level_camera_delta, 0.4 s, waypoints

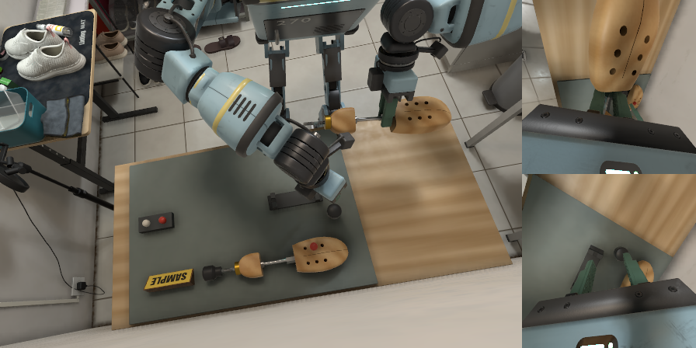R 74 670 209, 27 96 2, 74 -19 -64, 50. L 208 606 347, 2 90 -43, 4 -43 -90, 15. Base. Camera 787, -10 93 35, 99 10 0

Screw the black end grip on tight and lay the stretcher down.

R524524474489439528500 L500499500500500500485 B500500500
